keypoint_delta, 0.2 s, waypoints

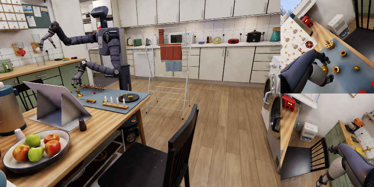R -874 83 1592, 0 100 0, -85 0 -53, 96, tips 15 -12 123, 21 106 124, 4 106 125, -13 107 122, -28 104 102. L -618 436 1454, 1 100 0, 58 0 81, 36, tips 15 -21 124, 24 -72 126, 6 -72 125, -10 -40 66, -21 -39 59. Base. Camera 1270, -3 35 93, 100 7 0

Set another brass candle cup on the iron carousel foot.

R500500500 L493515503499501501500501500t500500500i500500500m500500500r500500500l501500500 B500500500
